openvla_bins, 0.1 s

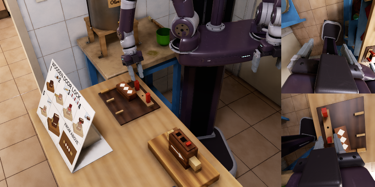R -17 -83 1429, 25 91 32, -87 36 -34, 36. L 513 -110 1178, 5 74 68, -99 13 -8, 94. Base. Camera 1012, -5 -74 -67

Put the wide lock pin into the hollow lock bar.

128 128 128 128 128 128 97 128 128 128 128 128 128 255 128 128 128
